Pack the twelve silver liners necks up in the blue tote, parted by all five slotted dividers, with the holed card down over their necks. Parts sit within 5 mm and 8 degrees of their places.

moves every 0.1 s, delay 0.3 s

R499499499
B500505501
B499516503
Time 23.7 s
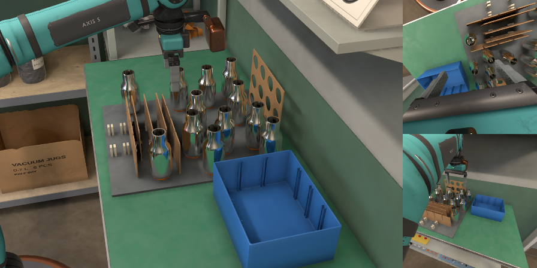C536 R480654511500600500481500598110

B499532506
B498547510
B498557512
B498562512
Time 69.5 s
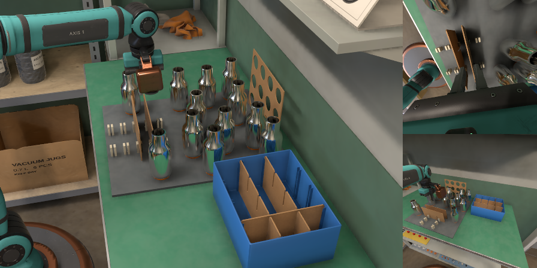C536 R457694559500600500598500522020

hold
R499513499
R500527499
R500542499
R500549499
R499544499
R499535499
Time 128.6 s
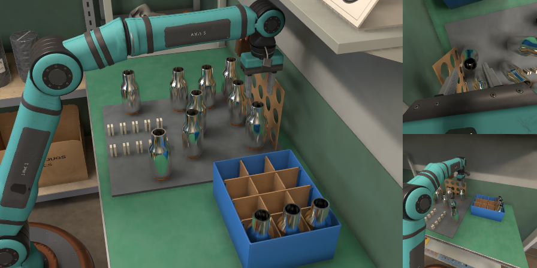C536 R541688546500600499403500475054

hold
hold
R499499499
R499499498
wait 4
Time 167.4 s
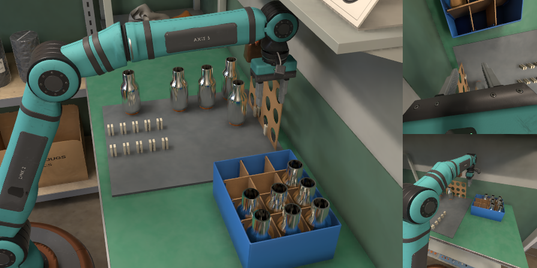C536 R545680526500600499403500475054

R471512592
R473512588
R476510575
R482508558
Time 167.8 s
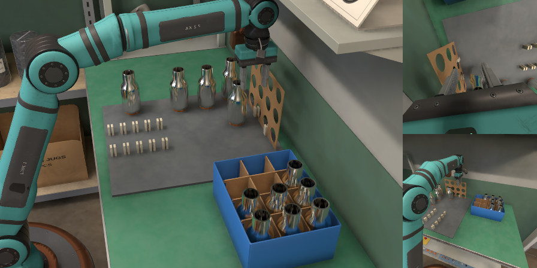C536 R536684554500600499403500474054

R488504536
hold
hold
R499499501
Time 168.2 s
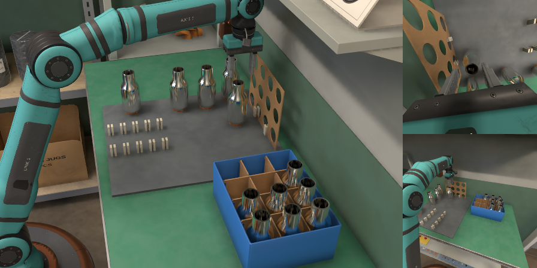C536 R530687576500600499403500474054

hold
hold
hold
hold
R499499497
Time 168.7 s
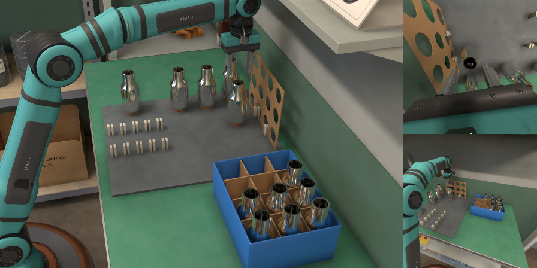C536 R529688579500600500403500474054

hold
hold
R500498498
R500498498
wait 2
R499509499
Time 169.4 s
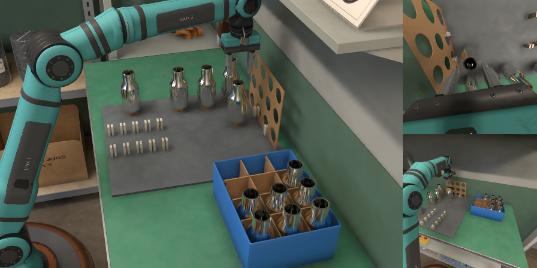C536 R529688579500600500403500474054

R499520499
R500530500
R500534499
R500531499
R499525499
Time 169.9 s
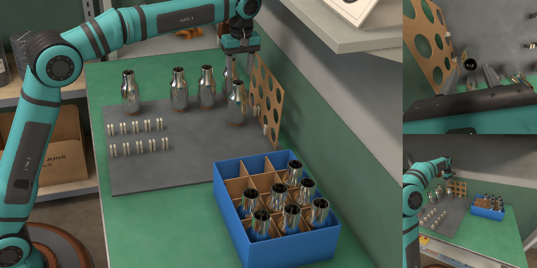C536 R529690579500600500403500474054

R499516499
hold
hold
hold
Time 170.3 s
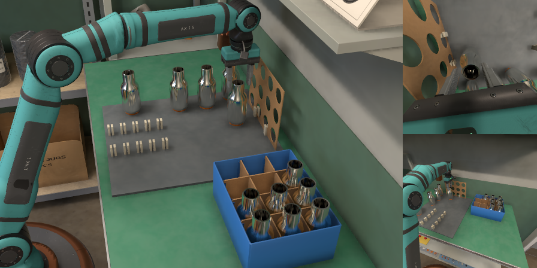C536 R529700579500600500403500474054

hold
R499498499500500500476
hold
hold
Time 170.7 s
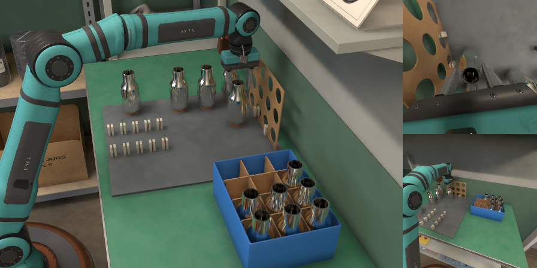C536 R529702579500600500403500474054

hold
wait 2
R499484499
R499469499
R499450499
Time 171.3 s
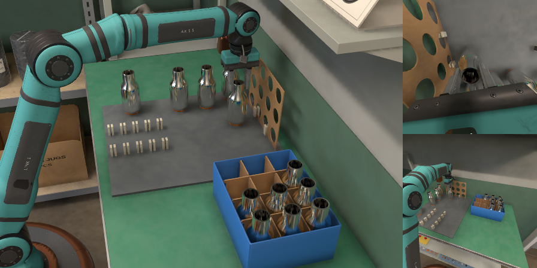C536 R529702579500600500403500474040

R499439497
R500438491
R501442482
R503449465
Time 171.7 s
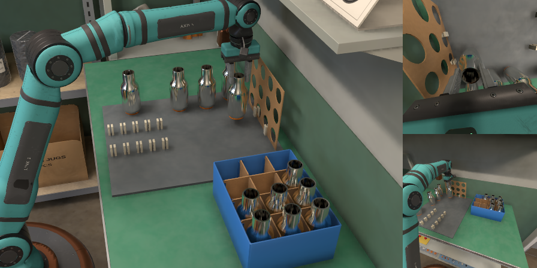C536 R529694579500600500403500474040

R504454448
R505460430
R506467417
R507477409
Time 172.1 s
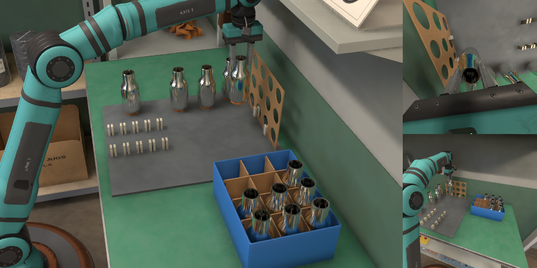C536 R530677573500600500403500474040

R508485406
R509493404
R509499403
R509503402
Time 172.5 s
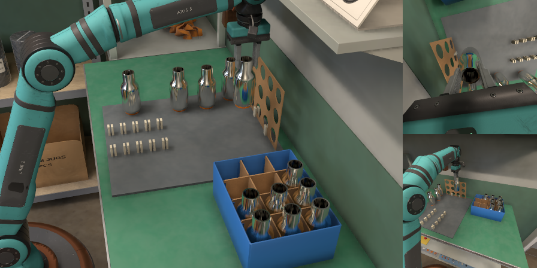C536 R532668550500600500403500474040

R508505402
R509506403
R510507404
R512507406
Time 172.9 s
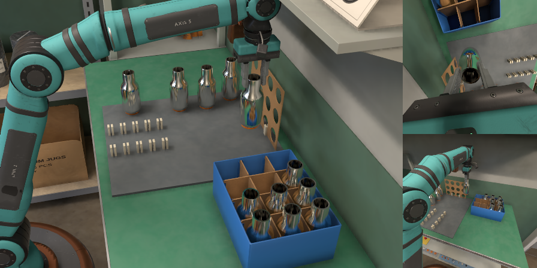C536 R534667521500600501403500474040

R513508410
R512508424
R510507441
R506505463
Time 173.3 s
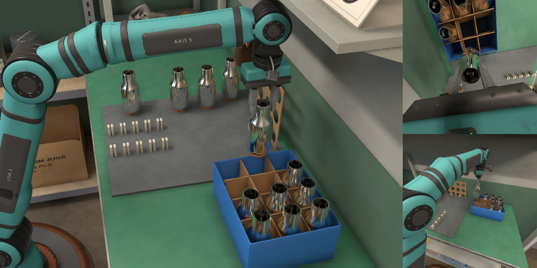C536 R538669493500600501403500474040

R503502481
hold
hold
hold
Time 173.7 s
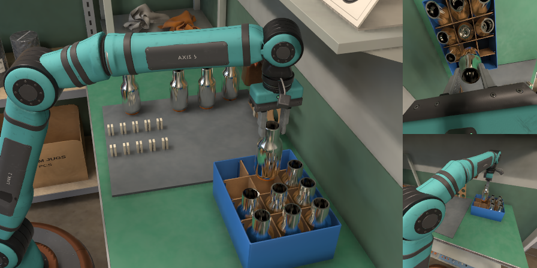C536 R541672475500600500403500474040

hold
hold
hold
R498498503
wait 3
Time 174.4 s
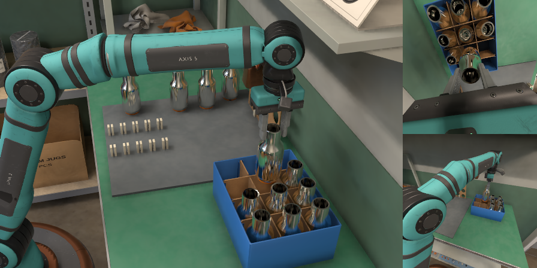C536 R541672473500600500403500474040

hold
R499510500
R500524498
R500546498
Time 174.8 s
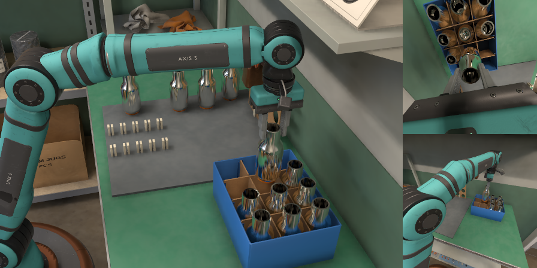C536 R541672474500600500403500474040

R499561499
R499567500
R498564501
R498552501
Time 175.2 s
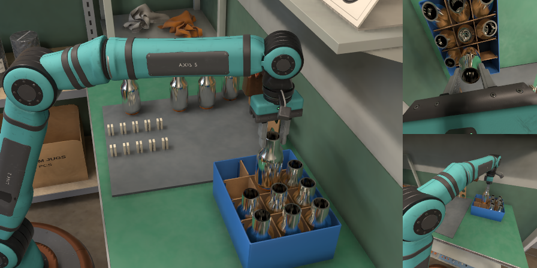C536 R541680473500600500403500474040

R498538501
R499522500
R499510500500500500514
hold
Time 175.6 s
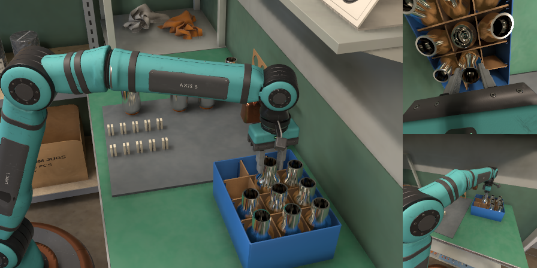C536 R541699473500600500403500474040

hold
hold
hold
hold
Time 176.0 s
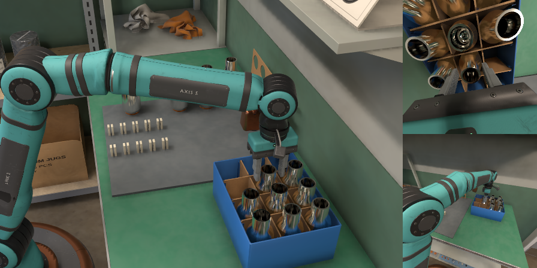C536 R541703473500600500403500474054

R498486501
R498473502
R498460505
R497455510
R496456521
R493459534
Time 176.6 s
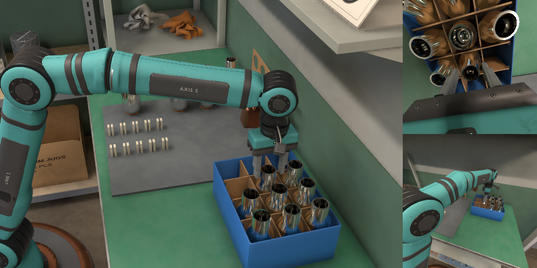C536 R541700473500600500403500474054

R490465551
R488470565
R486476578
R485482585
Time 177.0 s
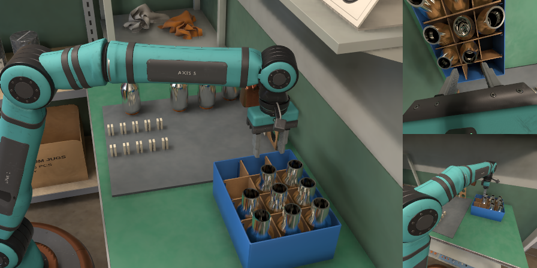C536 R540687480500600500403500474054

R483488589
R483492590
R483495591
R483498591
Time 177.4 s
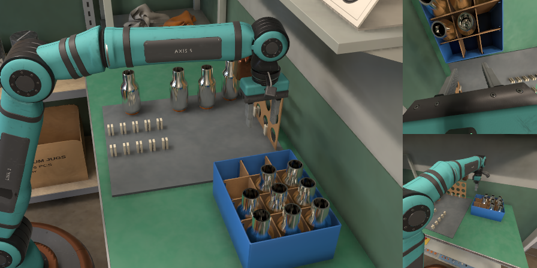C536 R537680502500600499403500474054

R484500591
R484501591
R484503591
R484505591
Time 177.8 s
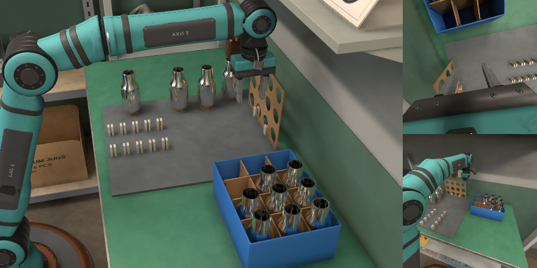C536 R532679529500600499403500474054

R484506591
R484507591
R485507590
R486507590
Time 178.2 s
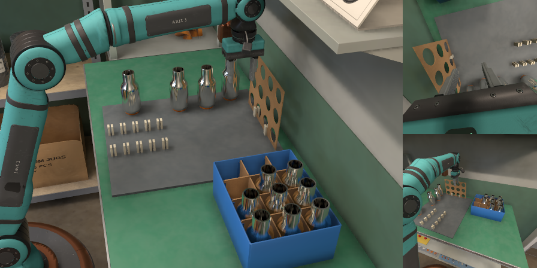C536 R528680556500600499403500474054

R490508590
R493509590
R498511588
R502512584
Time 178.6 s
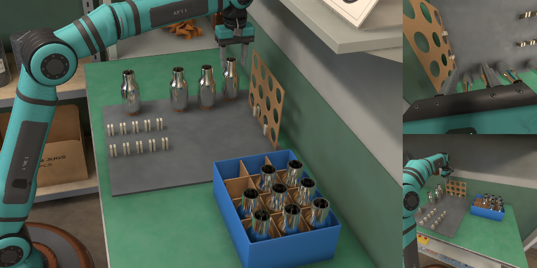C536 R524682583500600499403500474054

R505511570
R506509553
R504506532
R502502516
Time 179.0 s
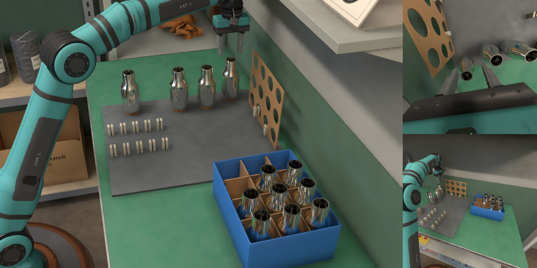C536 R523686610500600499403500474054

hold
hold
hold
hold
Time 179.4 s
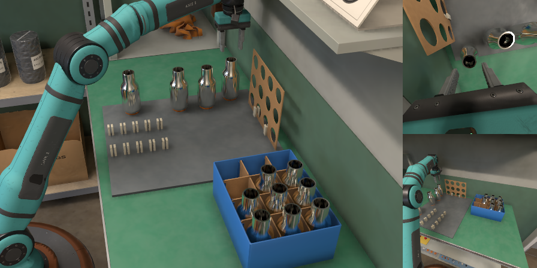C536 R525688620500600499403500474054

hold
hold
R499498497
R500498496
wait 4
